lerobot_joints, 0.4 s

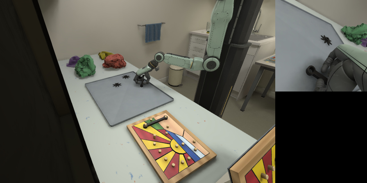R joints 50 -10 108 8 -60 -13, 389 -305 5, 2 -2 -100, 77 -63 3, 10, tips 23 36 129, 24 77 130, 8 53 90, -13 48 79. Torso joints 714. Base. Camera 940 547 566, -44 -73 -53, -85 52 -2
{"j1.pos": 50.4, "j2.pos": -10.2, "j3.pos": 108.0, "j4.pos": 7.9, "j5.pos": -59.8, "j6.pos": -12.6, "grip.pos": 9, "thumb_x.pos": 22.5, "thumb_y.pos": 35.9, "thumb_z.pos": 128.6, "index_x.pos": 23.7, "index_y.pos": 77.1, "index_z.pos": 130.2, "middle_x.pos": 7.8, "middle_y.pos": 52.6, "middle_z.pos": 89.5, "ring_x.pos": -13.3, "ring_y.pos": 48.5, "ring_z.pos": 79.3, "t1.pos": 714.0, "forward.pos": 0.0, "left.pos": 0.0, "turn_left.pos": 0.0}

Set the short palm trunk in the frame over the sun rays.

{"j1.pos": 50.4, "j2.pos": -10.2, "j3.pos": 107.7, "j4.pos": 7.9, "j5.pos": -59.3, "j6.pos": -12.7, "grip.pos": 5, "thumb_x.pos": 22.5, "thumb_y.pos": 39.4, "thumb_z.pos": 128.6, "index_x.pos": 23.7, "index_y.pos": 73.6, "index_z.pos": 130.2, "middle_x.pos": 7.7, "middle_y.pos": 52.7, "middle_z.pos": 89.7, "ring_x.pos": -13.4, "ring_y.pos": 48.6, "ring_z.pos": 78.6, "t1.pos": 714.0, "forward.pos": 0.1, "left.pos": 0.0, "turn_left.pos": 0.0}
